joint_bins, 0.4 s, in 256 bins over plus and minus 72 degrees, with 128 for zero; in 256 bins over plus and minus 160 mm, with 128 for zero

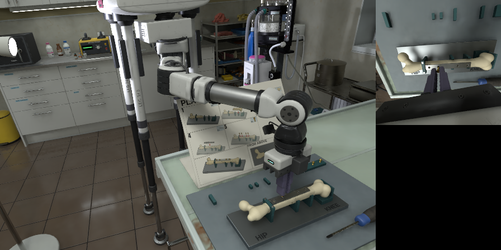R joints 28 95 -96 59 -83 87 -155, 903 6 106, 0 -1 -100, -8 100 -1, 8. Torso joints 670. Base. Camera 1256 -398 552, -82 35 -45, 43 90 -7

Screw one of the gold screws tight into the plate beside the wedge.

128 127 127 128 127 127 128 0 128 128 128 128
